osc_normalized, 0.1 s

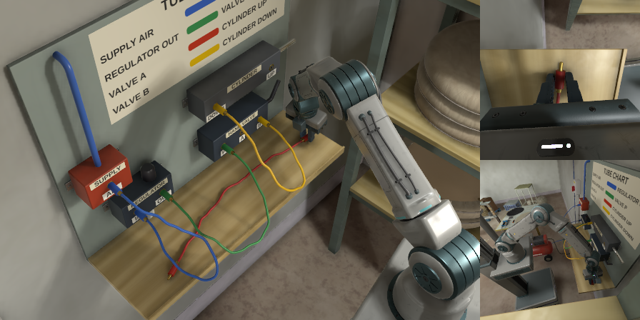R 561 -344 17, -1 -20 -98, -100 5 0, 19. Base. Camera 52 673 1179, 39 -53 -75, -81 -59 -1

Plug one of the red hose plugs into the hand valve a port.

[-0.018, 0.004, 0.004, -0.087, -0.004, 0.011, 0.66, 0.000, 0.000, 0.000]
